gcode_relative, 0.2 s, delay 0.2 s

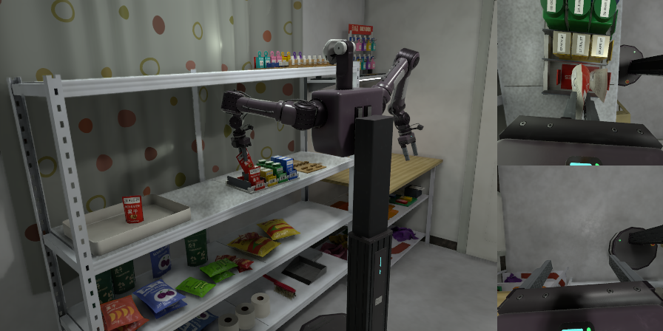R 72 -594 124, -29 -9 -95, -20 98 -3, 110. L 549 191 168, 2 -17 -98, -100 -8 0, 12. Base. Camera -1033 1259 633, 80 -55 -26, -58 -81 -5

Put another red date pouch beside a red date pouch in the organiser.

T1 G91 G1 X0.2 Y1.1 Z0.6 A-0.2 B0.0 C0.0 S110.0
T2 G91 G1 X0.2 Y1.1 Z-0.3 A0.0 B0.0 C0.0 S11.0
M100 (base) 0.2 1.1 0.0
